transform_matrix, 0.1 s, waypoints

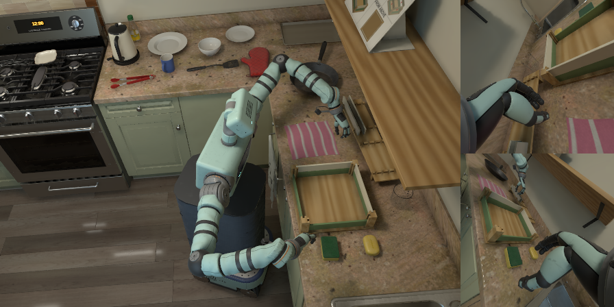R 450 -353 1140, 12 19 -97, 51 83 22, 60, tips 12 3 104, 17 76 106, 4 76 105. L 484 315 1051, 2 -1 -100, -86 50 -2, 14, tips 13 -26 105, 18 -52 106, 4 -53 106. Base. Camera 508 -1023 2421, -27 60 -76, 94 34 -7
right matrix: -0.851 0.512 0.118 0.450 0.526 0.829 0.189 -0.353 -0.001 0.223 -0.975 1.140; gripper: 0.060; thumb: 0.012 0.003 0.104; index: 0.017 0.076 0.106; middle: 0.004 0.076 0.105
left matrix: -0.503 -0.864 0.021 0.484 -0.864 0.503 -0.007 0.315 -0.005 -0.022 -1.000 1.051; gripper: 0.014; thumb: 0.013 -0.026 0.105; index: 0.018 -0.052 0.106; middle: 0.004 -0.053 0.106
base: 0.000 0.000 0.000

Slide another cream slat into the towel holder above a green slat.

right matrix: -0.847 0.518 0.116 0.450 0.531 0.828 0.182 -0.353 -0.002 0.216 -0.976 1.141
left matrix: -0.287 -0.958 0.015 0.497 -0.958 0.287 0.002 0.368 -0.006 -0.014 -1.000 1.051; gripper: 0.015; thumb: 0.012 -0.026 0.105; middle: 0.003 -0.054 0.106
base: 0.000 0.001 -0.001
